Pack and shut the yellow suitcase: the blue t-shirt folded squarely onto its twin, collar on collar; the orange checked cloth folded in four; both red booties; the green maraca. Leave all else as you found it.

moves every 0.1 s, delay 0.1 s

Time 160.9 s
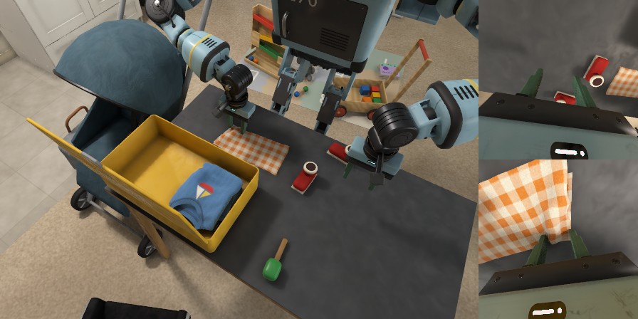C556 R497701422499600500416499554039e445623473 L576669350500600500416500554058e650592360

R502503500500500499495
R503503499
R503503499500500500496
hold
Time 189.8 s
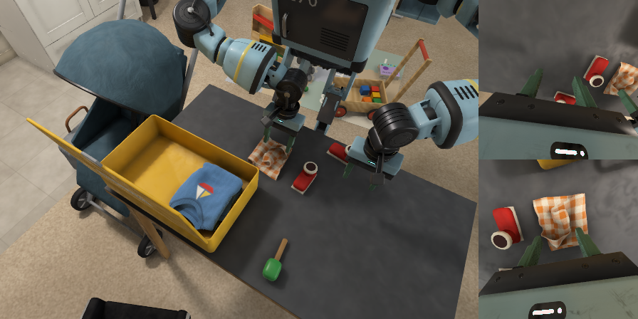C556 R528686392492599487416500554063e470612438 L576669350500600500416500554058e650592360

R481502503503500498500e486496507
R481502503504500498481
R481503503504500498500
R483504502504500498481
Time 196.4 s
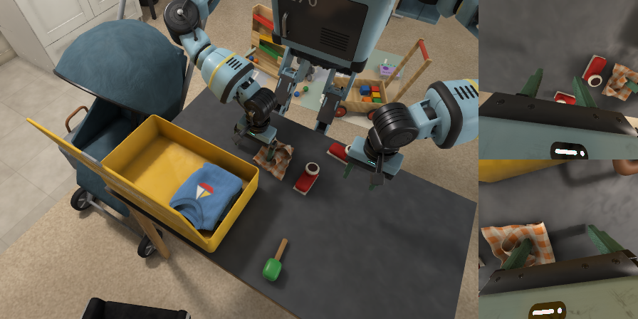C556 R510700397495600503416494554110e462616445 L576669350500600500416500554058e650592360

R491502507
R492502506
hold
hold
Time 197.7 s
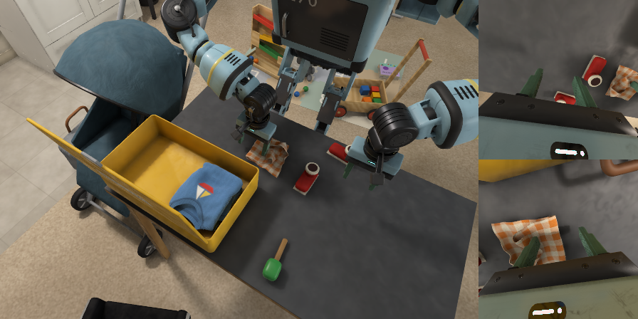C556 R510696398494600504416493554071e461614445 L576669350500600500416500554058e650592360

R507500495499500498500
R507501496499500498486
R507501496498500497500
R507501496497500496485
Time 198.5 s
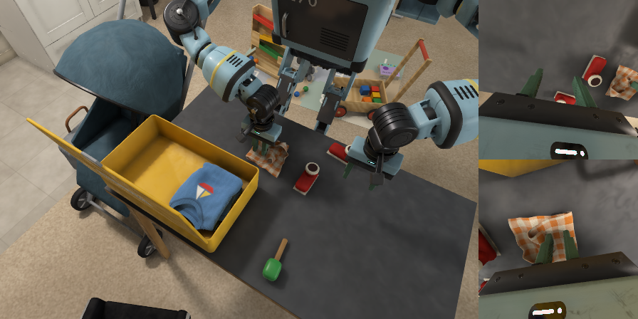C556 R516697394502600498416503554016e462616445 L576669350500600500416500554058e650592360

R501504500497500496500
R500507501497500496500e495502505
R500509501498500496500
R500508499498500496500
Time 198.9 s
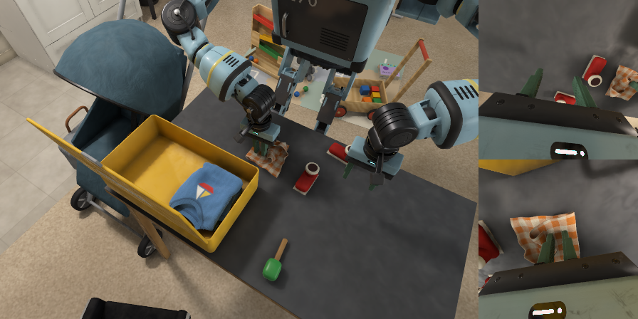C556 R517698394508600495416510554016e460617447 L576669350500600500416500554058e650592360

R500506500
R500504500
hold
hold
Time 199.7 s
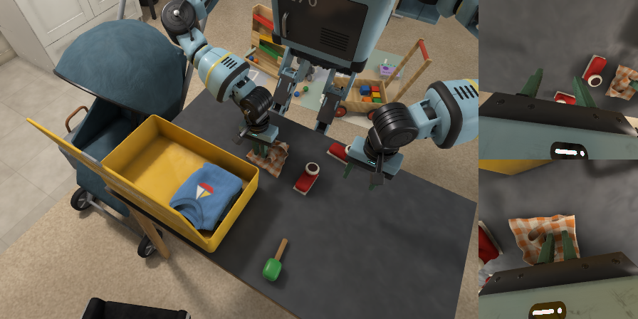C556 R517700394510599493416513553017e460618449 L576669350500600500416500554058e650592360

R503504498501500501508
R504503498501500501500
R503503498501500501507
R504503498
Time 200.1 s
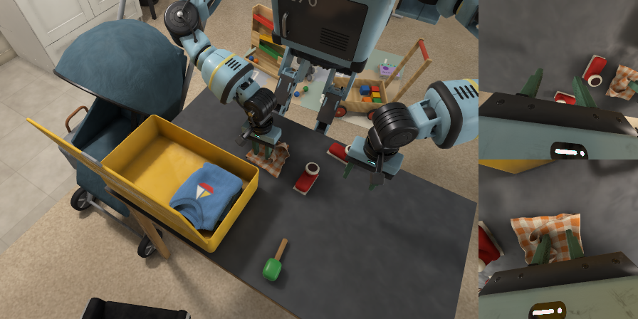C556 R519700392509599494416510554037e462618446 L576669350500600500416500554058e650592360

R503503498501500501507
R504503498
R503503498500500501508
R504503498500500501500
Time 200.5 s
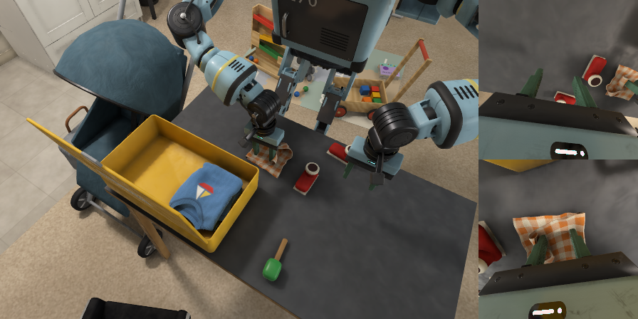C556 R520700392507600495416508554051e464619445 L576669350500600500416500554058e650592360

R503503498501500501507
R504503497
R504503498500500500507
R504503498
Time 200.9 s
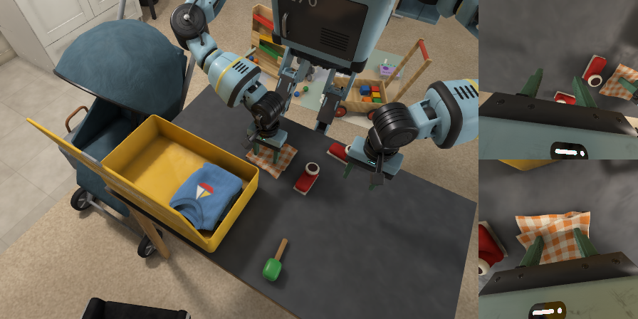C556 R522700390505600496416506554065e467619443 L576669350500600500416500554058e650592360

R503503498500500500507
R505503498
R504503498500500500508
R504503498
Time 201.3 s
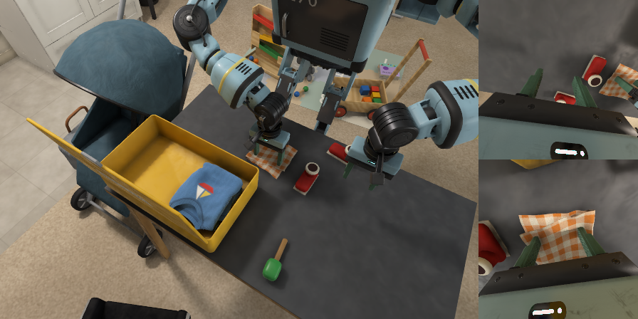C556 R523700390504600497416506554080e468619442 L576669350500600500416500554058e650592360

R503503498500500500507
R505503498
R504503498501500500507
R504503498
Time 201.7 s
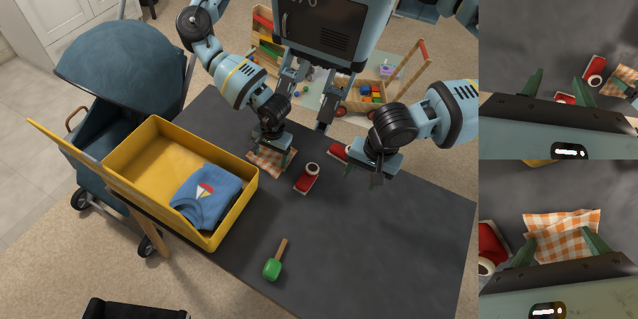C556 R525700389503600497416504554094e470619441 L576669350500600500416500554058e650592360

R504503498500500500507
R505503498
R504503498500500500507
hold
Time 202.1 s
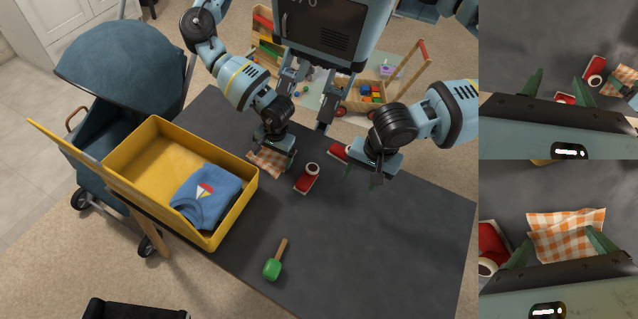C556 R526700388502600498416503554109e473619439 L576669350500600500416500554058e650592360

hold
hold
R501500500
R501497501500500498496
R500494501
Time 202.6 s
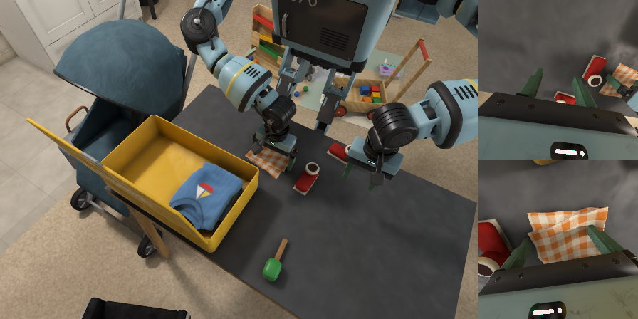C556 R526700387502600499416502554109e474619439 L576669350500600500416500554058e650592360

R499492501
R499491502500500500497
R499491502500500500495e495492499
R498493502
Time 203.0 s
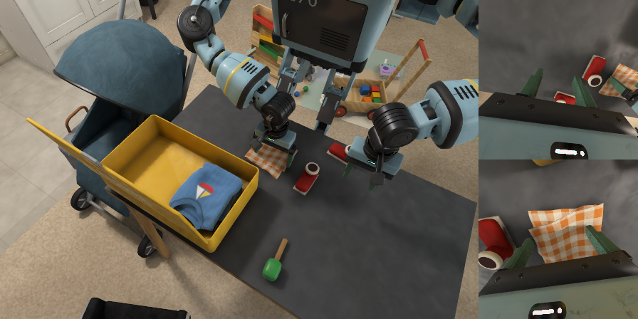C556 R526697388503600499416503554101e472618439 L576669350500600500416500554058e650592360

R497495504500500500488
R495498507
R492499509499500500486
R487500514499500499500
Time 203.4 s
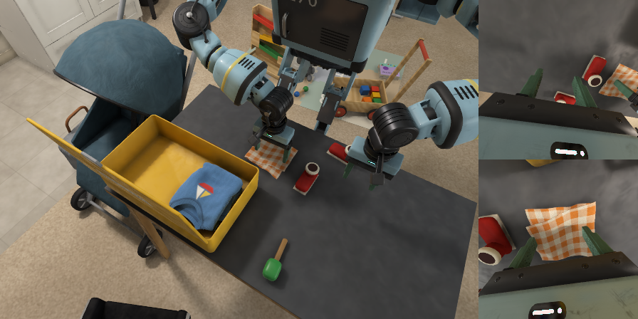C556 R524695390503600498416503554082e469616440 L576669350500600500416500554058e650592360

R483500519500500499486
R483501520
R485502518500500499490
R489502513
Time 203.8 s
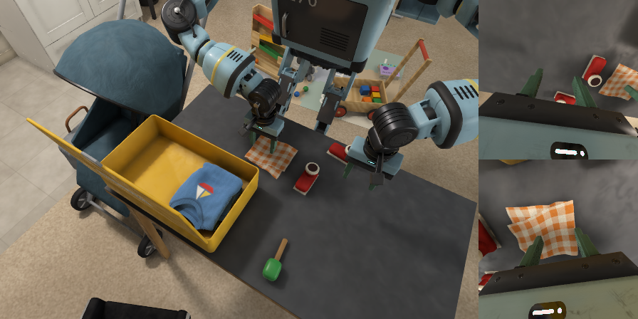C556 R518695398504600497416505554054e461616446 L576669350500600500416500554058e650592360

R494502508
R497504503e498499501
R499507501e501500499
R500509500
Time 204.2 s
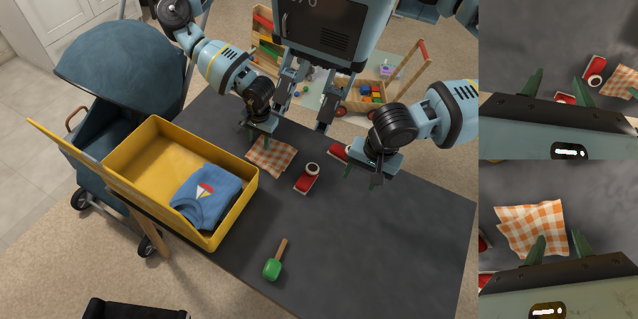C556 R515696401505600497416505554052e457616450 L576669350500600500416500554058e650592360

R500510500
R500510500
R501508500
R500505499
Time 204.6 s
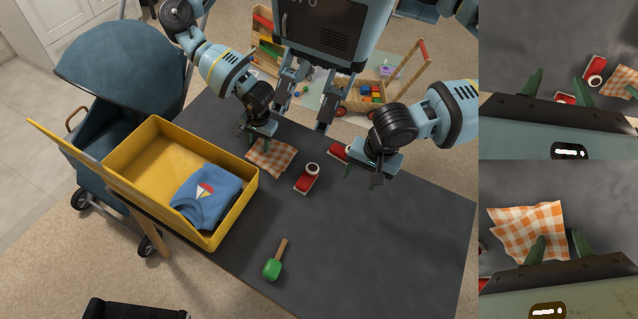C556 R515700401505600497416505554052e458618450 L576669350500600500416500554058e650592360

hold
R499501501
R498501501500500500496
R498501501
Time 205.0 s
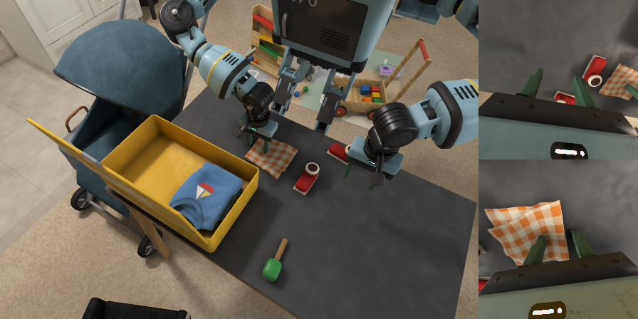C556 R515701401505600497416506554051e458618450 L576669350500600500416500554058e650592360

R497501502500500500496
R497501502
R497501502499500499496
hold
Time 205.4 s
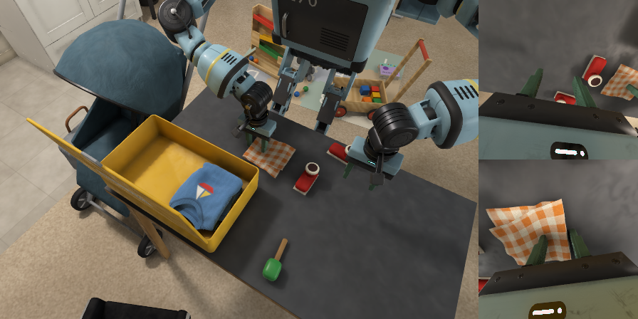C556 R514701402505600496416506554040e457618451 L576669350500600500416500554058e650592360

R498501502500500500496
R498501502500500500500
R498501502500500499493
R498501501
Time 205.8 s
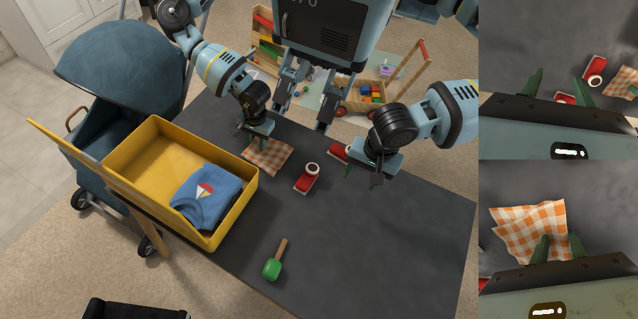C556 R513701402506600496416508554031e456618452 L576669350500600500416500554058e650592360

R498501501500500499500
R498501501
hold
hold
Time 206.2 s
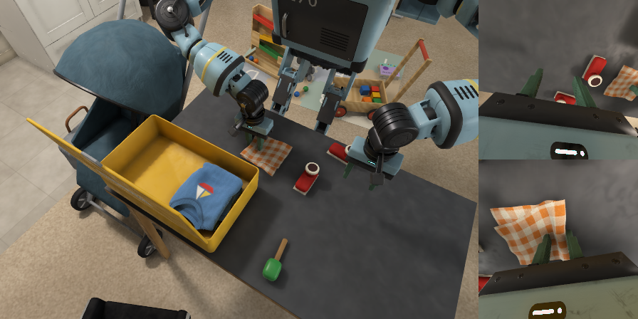C556 R513701402508600495416509554030e455618453 L576669350500600500416500554058e650592360

R499501500500500500497
hold
R500501500500500501496
hold
hold
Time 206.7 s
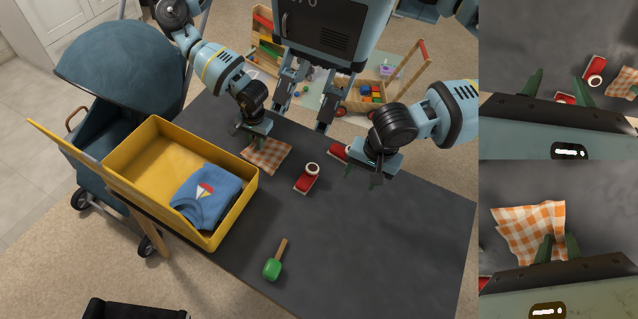C556 R513701403507600495416509553026e455618453 L576669350500600500416500554058e650592360

hold
R500497500500500500504
R500494500500499501506
R501491500
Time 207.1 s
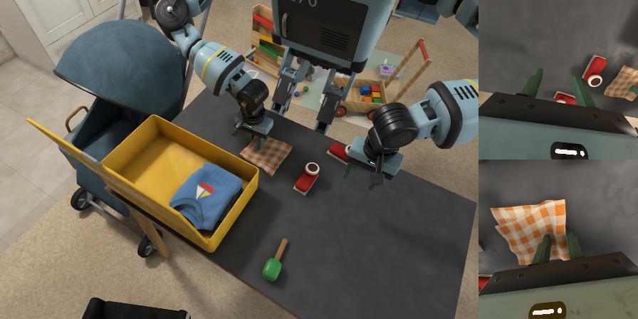C556 R512700403507600495416508553032e455618453 L576669350500600500416500554058e650592360

R502489500501498501500
R502489500501498501500
R503491501501497502500
R504495502501496502500
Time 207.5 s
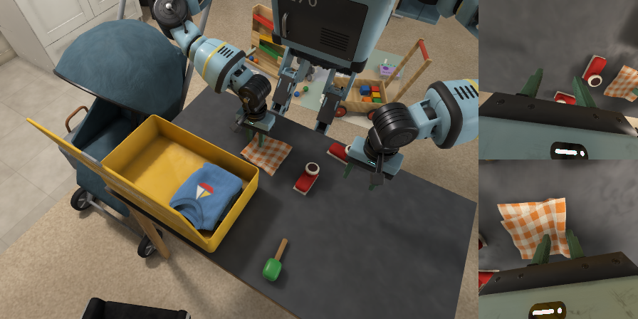C556 R513696403505600496414507551032e455616452 L576669350500600500416500554058e650592360

R506498502501494502503
R509499503501493501500e506496492
R512500505501493501500
R515500507501493502500
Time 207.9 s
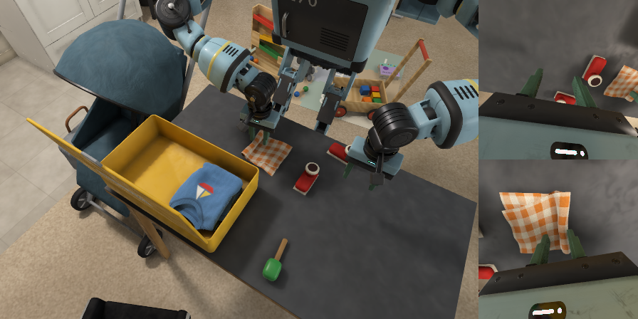C556 R516695404503600498410504543035e456614449 L576669350500600500416500554058e650592360

R517501508501493502500
R517500508500493501500
R517500508500494501500
R516500507501495501500
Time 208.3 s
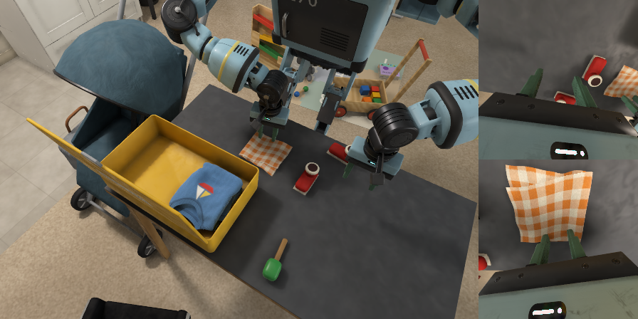C556 R524695407501600499406501533035e460615446 L576669350500600500416500554058e650592360

R514500506501496501500
R508500503
hold
R500500500500500500500
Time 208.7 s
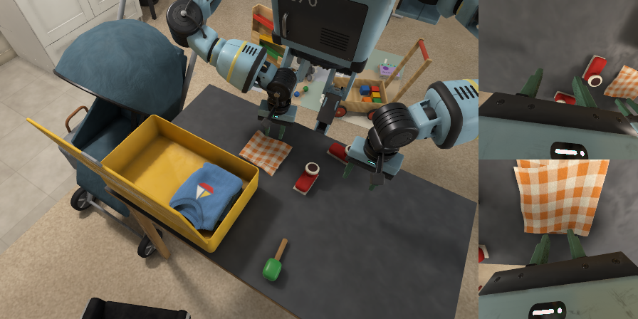C556 R528695409500600500404500529035e464616444 L576669350500600500416500554058e650592360

hold
R500501501
R501504503501500502500
R503508506501500504500
R504510505501500504500
R502510503
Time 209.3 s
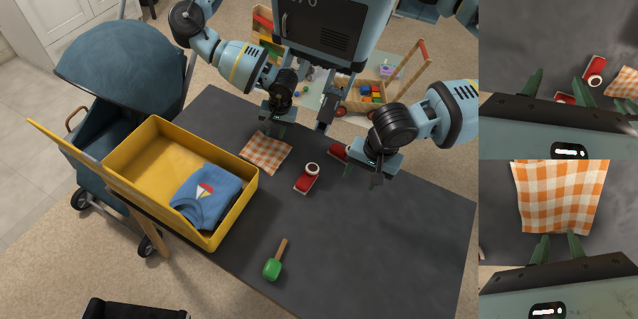C556 R529697410497600501404497529035e466617443 L576669350500600500416500554058e650592360

R499507500
R497504497e499498499
R498504497
R499505499
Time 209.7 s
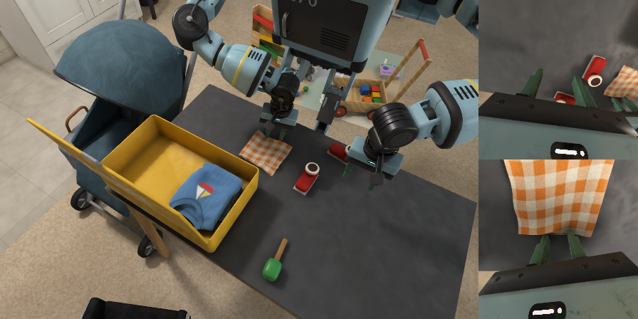C556 R529700411495600502404495529035e467618442 L576669350500600500416500554058e650592360

R500505500
R500504500
hold
hold
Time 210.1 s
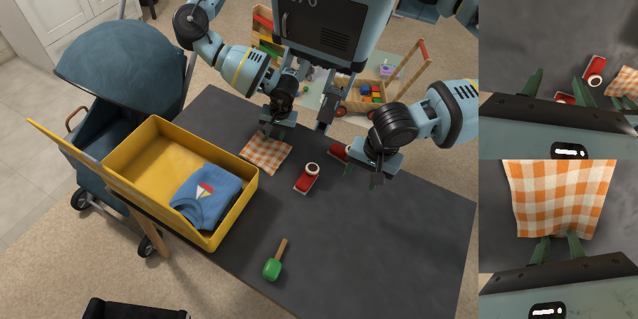C556 R529701410496600501404495529034e467618442 L576669350500600500416500554058e650592360

R499504501500501500500
R498504502500503500504
R497504502500503500500
R497504502501503500505
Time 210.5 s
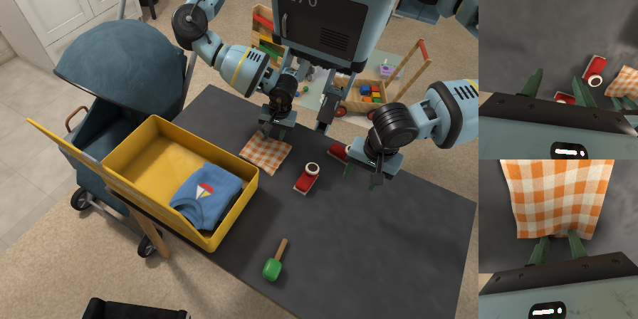C556 R529701410496600501405496531038e467619443 L576669350500600500416500554058e650592360

R497504502501503500500
R497504502501503500504
R496504502
R497504502500502501504
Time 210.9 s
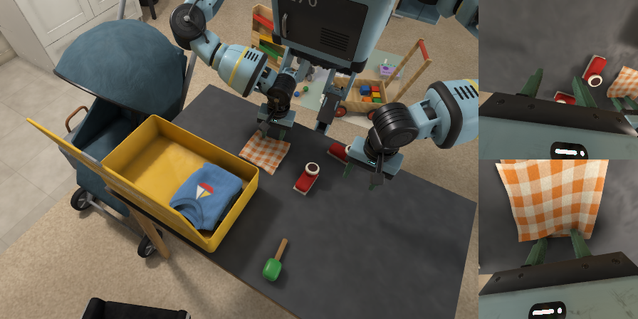C556 R528701411498600501406498535046e465619444 L576669350500600500416500554058e650592360

hold
hold
hold
R497503501
R496503502502500502504
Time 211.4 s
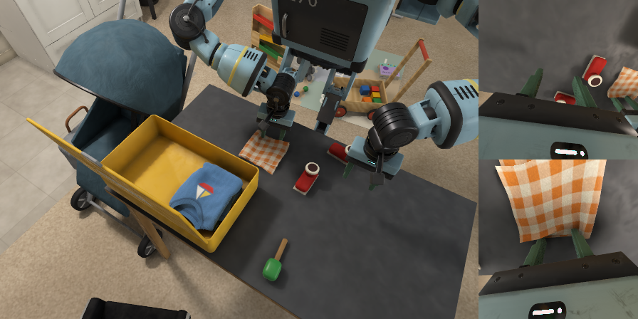C556 R528701411498600500407498536050e465619445 L576669350500600500416500554058e650592360

R496503502
R497504502501501501504
R496504503500502500500
R496504502501502500504
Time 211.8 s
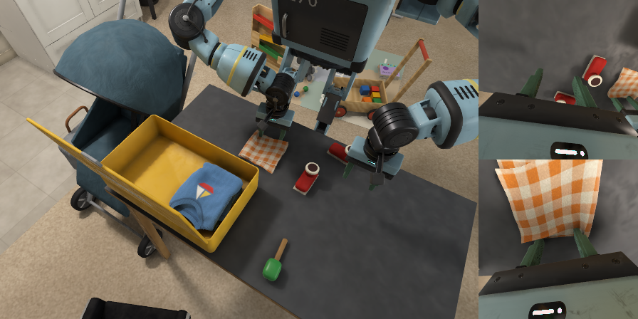C556 R527701411497600501407497537058e464619445 L576669350500600500416500554058e650592360

R496503503501502501500
R496503502501502501504
R496503502
R497504502501501501504
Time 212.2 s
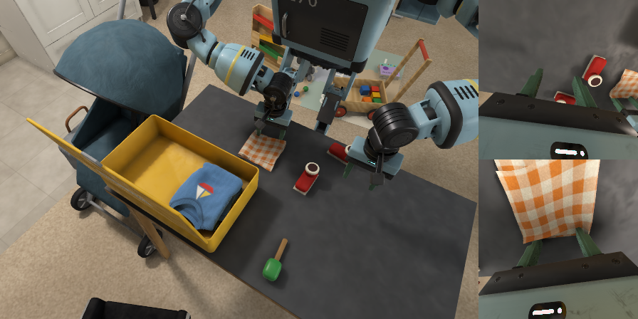C556 R526701412498600501408498539066e463619446 L576669350500600500416500554058e650592360

R496504503
R497504503501501501504
hold
R498504501501501501500
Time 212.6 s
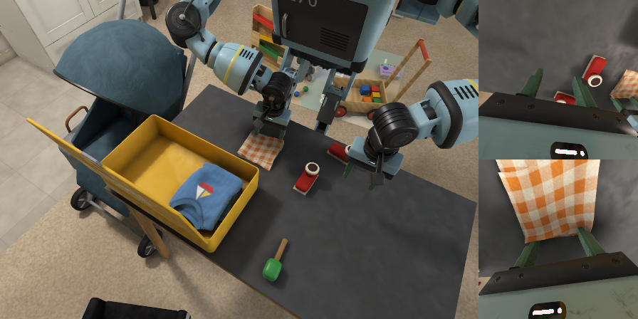C556 R525701413498600500408498540074e462619447 L576669350500600500416500554058e650592360

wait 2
R498502502
R498500502
R499497501
R500494501500500501497
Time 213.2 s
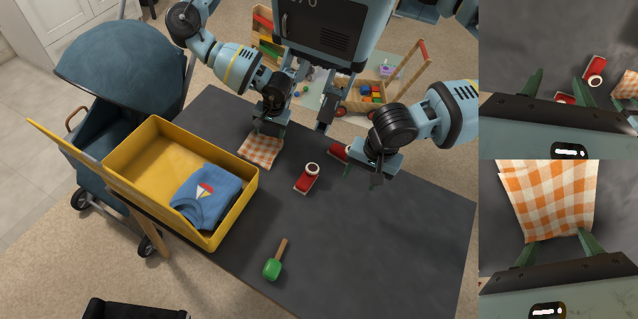C556 R525701413498600501409498540074e462619447 L576669350500600500416500554058e650592360

R500489501500500500500
R499486502500501499497e494490499
R499483502
R499483502499501498500
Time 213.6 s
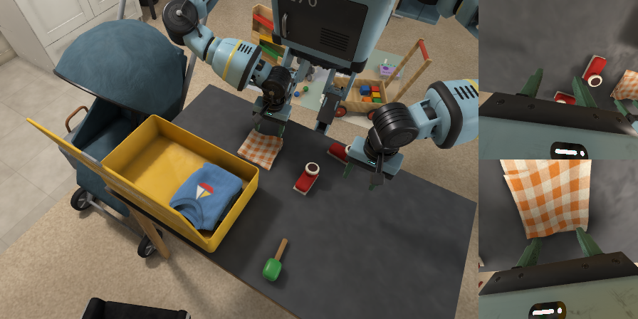C556 R524696414498600501409498541069e461617447 L576669350500600500416500554058e650592360

R498488501499502498500
R496495501500503499492
R493499499500503499500
R490501497500503499495
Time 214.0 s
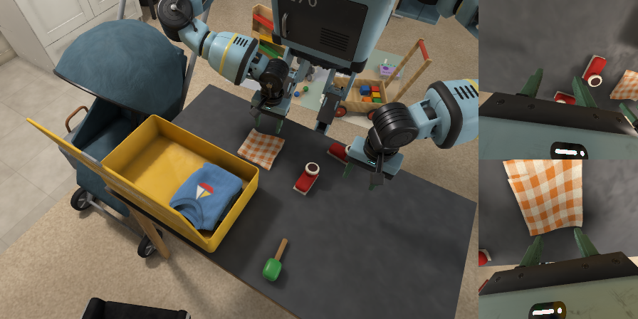C556 R523691414500600500410500544061e458614448 L576669350500600500416500554058e650592360

R487501495500504499500
R486501493499504499495
R484502492499504499500
R483502491500503499496
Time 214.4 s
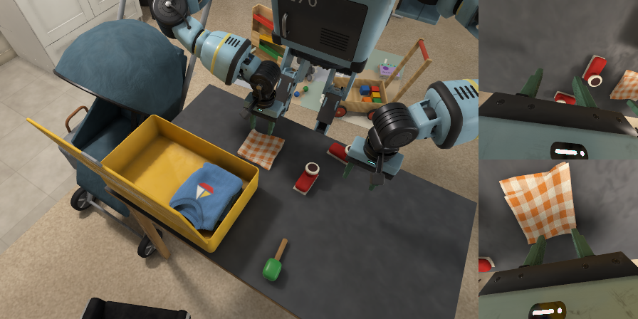C556 R517692412502600499413502549051e454614451 L576669350500600500416500554058e650592360

R483503491500503500500
R484503491500503500500
R486503492499502499500
R487502493499502499500
